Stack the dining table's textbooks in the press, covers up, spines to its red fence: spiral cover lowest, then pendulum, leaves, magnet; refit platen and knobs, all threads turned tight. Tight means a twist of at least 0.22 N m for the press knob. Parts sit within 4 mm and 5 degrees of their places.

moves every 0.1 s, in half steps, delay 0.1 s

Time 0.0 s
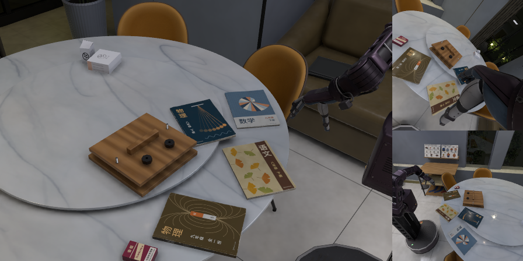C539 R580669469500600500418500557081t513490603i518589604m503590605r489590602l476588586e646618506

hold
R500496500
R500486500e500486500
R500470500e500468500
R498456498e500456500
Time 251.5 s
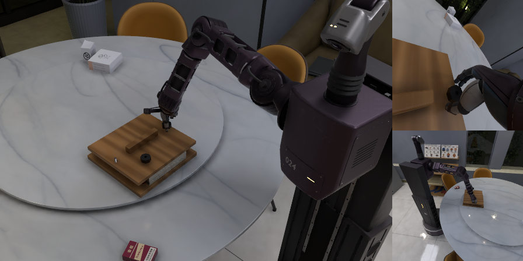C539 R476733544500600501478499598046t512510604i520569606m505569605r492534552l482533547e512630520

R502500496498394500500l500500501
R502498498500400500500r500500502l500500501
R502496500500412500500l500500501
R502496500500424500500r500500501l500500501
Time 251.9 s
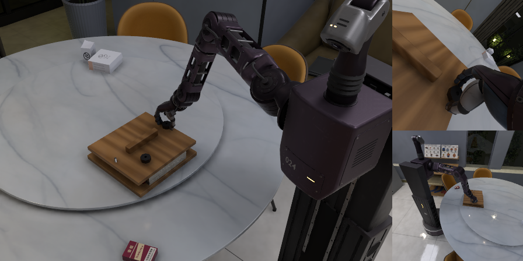C539 R476733543500600500417500556045t512511604i520568605m506568605r492534555l482533548e519628523

R502498500500430500500l501500502
R502500500500432500500e630592523
R504500500500430500500
R502502496500426500500
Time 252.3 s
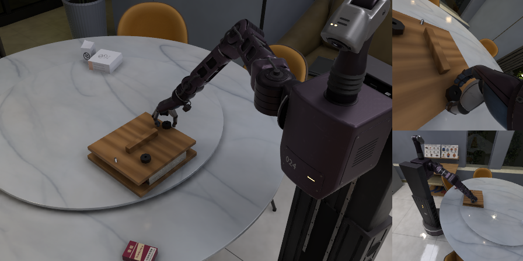C539 R476733544500600500400500508045t512511604i520568605m506568605r492534555l482533550e539637529

R502502496500432500500
R500500496498442500500
R500498496498462500500
hold
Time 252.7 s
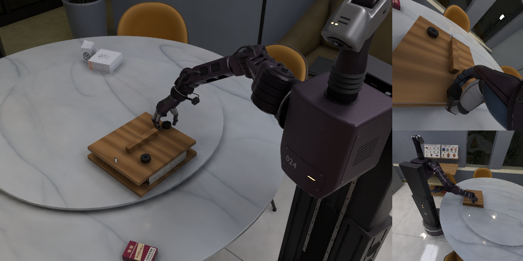C539 R476733544500600500408500462045t512511604i520568605m506568605r492534555l483533550e547657526

hold
Rt500501500i500499500m500499500
Rt500512500i500488500m500488500
hold
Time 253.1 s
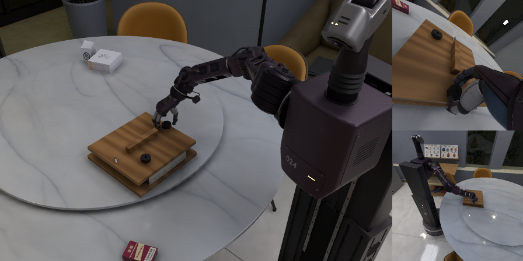C539 R476733544500600500408500461043t512512604i520567605m506567605r492534555l483533550e547657526

Rt500508500i500492500m500492500
Rt501510498i499497499m499498498r500500499l500500499
Rt503525492i498490497m499491496r500500497l500500498
R500500498502504500500t504538483i497483494m499484492
R498498498502518500500i498482494m499483493l500500498
